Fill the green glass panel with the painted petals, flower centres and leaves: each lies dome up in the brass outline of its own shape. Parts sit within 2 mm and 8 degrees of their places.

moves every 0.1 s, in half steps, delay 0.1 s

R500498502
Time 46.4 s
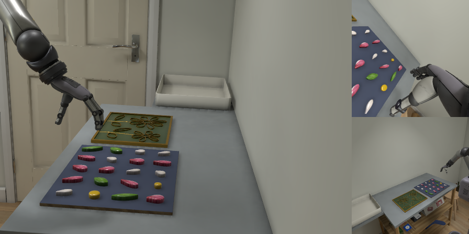C518 R448580486500600500600500491081t513490603i518589604m503590605r489590602e375495523

Rm500499500
Ri498500500m500484499r500491501
Ri496500500m500463488r500464495
Ri496500500m501453468r502446473
Ri497500500m502465463r502457456
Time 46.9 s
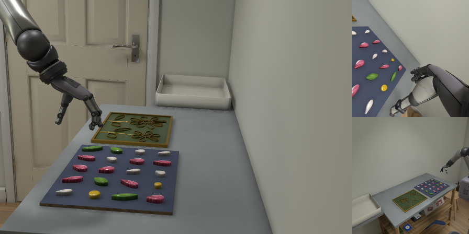C518 R448580486500600500600500491073t513490603i515589604m503562599r489565601e375495523

Rr502481461
Rr501497479
Rm500499494
Rr500500497
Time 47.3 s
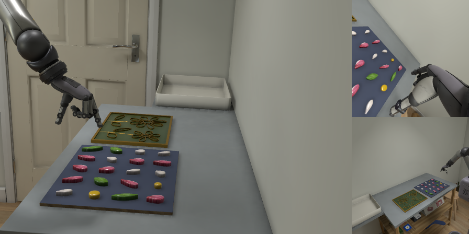C518 R448580486500600500600500491061t513489603i513589604m505536566r492534557e375495523

Rm500500497 B500500502
B501500508
B502501517
R500500502 B503502526
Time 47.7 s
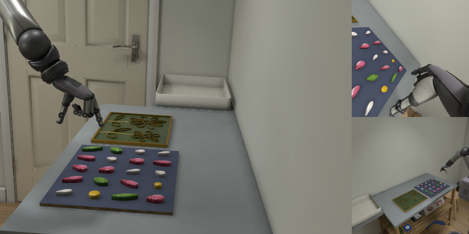C518 R449580488500600500600500493061t513489603i513589604m505536563r492534555e375495523

B504502534
B505502542
B506503549
B507504556
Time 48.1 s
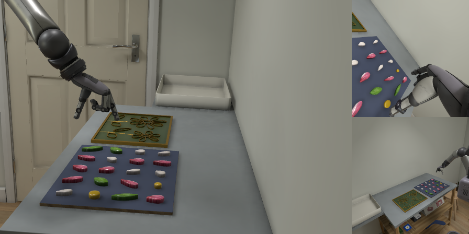C518 R457580502500600500600500504061t513489603i513589604m505536563r492534555e380495529

B508504562
B508504568
B508504573
B509505577
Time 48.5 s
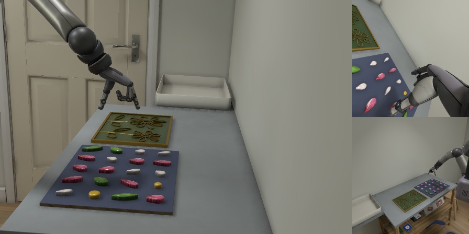C518 R468580529500600500597500522061t513489603i513589604m505536563r492534555e387495540

B510505580
B510505583
B510505585
B510505585
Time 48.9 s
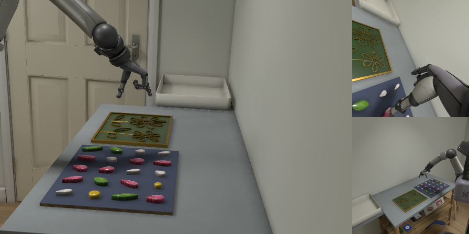C518 R474580565500600500589500545061t513489603i513589604m505536563r492534555e393495556

B510505584
B509506583
B509506582
B509505579
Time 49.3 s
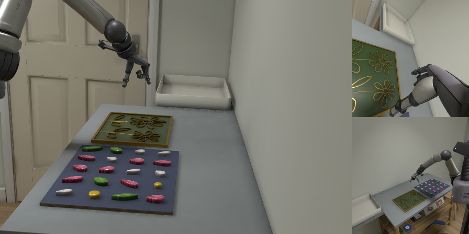C518 R471580602500600500576500565061t513489603i513589604m505536563r492534555e394495574

B509504575
B509504570
B508504565
B507504560
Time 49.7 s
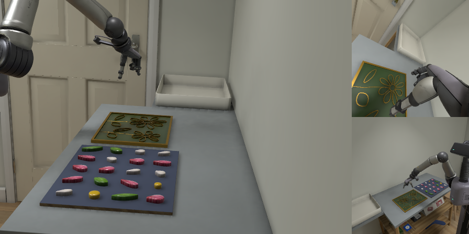C518 R461580634500600500560500580061t513489603i513589604m505536563r492534555e392495590

B506503553
B505502545
B504502537
B504502530
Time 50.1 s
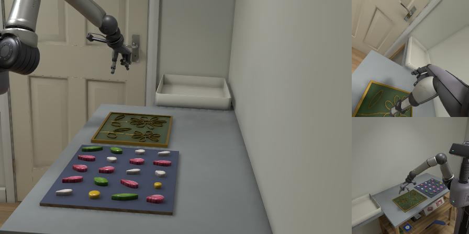C518 R451580654500600500547500588061t513489603i513589604m505536563r492534555e389495601

B503501522
B501501513
hold
hold
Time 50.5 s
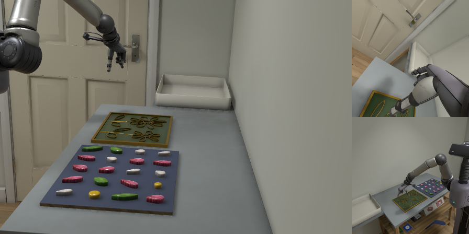C518 R446580661500600500542500591061t513489603i513589604m505536563r492534555e387495605

hold
hold
hold
hold
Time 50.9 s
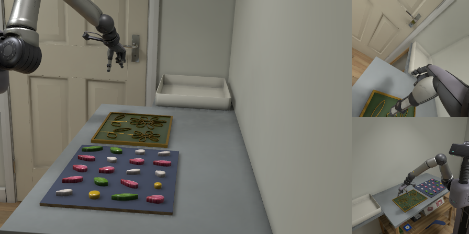C518 R446580661500600500542500591061t513489603i513589604m505536563r492534555e387495605

R505500491500504500500
R515502478500508500500t500504501i500497501
R533506455500514500500t500512501i500489501
R550510433500522500500
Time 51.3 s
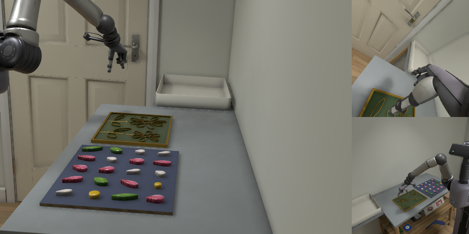C518 R447580659500600500545500589058t513492604i513587605m505536563r492534555e387495605

R567516407500534500500t500513500i500487500e538488470
R577518386500542500500t500512500i500488500e544488465
R583522373500550500500t500513500i500487500e539496478
R584526367498556500500t500503500i500498500e530506503
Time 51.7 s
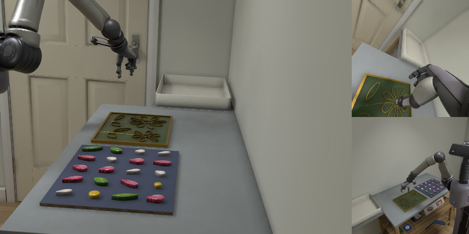C518 R459583642499600500562500579033t513508605i513570605m505536563r492534555e393493600

R579528368498560500500t500510499i500492499m500500499r500500499e528514517
R573530367498562498500t500501500i500497500r500500501e537512510
R570532365498566498500t500503500i500495500r500500501
R566534363498570498500t500503500i500496500r500500501
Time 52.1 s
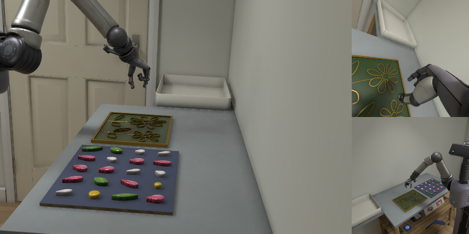C518 R474588619499600501586500552022t513515604i513563605m505536562r492534555e399494600

R562536362498572500500t501517496i502483496m500500498r500500498
R556538363498576500500t500503500i500497500m500500501r500500499
R550538365498580500500t500498501i499504501
R548538365498582498500r500500501
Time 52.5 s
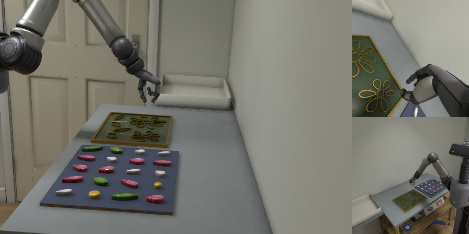C518 R484595595499600500600501510010t513523603i514554604m505536561r492534555e409497600

R544538362498586498500
R540538362498588498500
R534538361500594498500
R528538360500596498500
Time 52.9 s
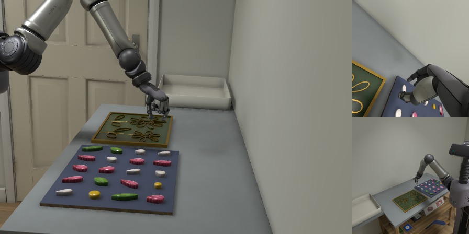C518 R492602570500600500591501459018t513518605i513561605m505536563r492534556e422503597

R524536360500600498500
R520536361498602500500
R514534361498606500500e566552415
R510532360500608500500
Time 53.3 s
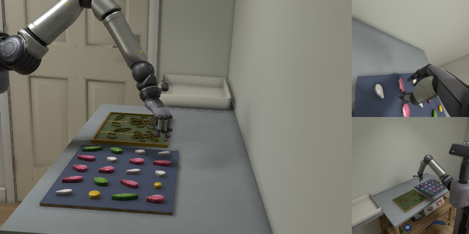C518 R496609546500600500552500414018t513518605i513561605m505536563r492534556e434509584

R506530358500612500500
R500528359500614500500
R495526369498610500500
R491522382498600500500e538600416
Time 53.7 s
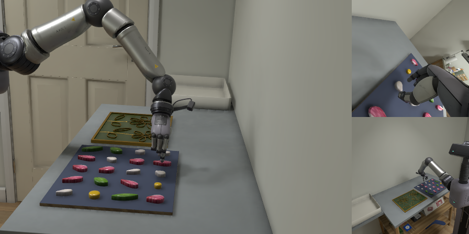C518 R498615521500600501486501401018t513518605i513561605m505536563r492534556e445521568

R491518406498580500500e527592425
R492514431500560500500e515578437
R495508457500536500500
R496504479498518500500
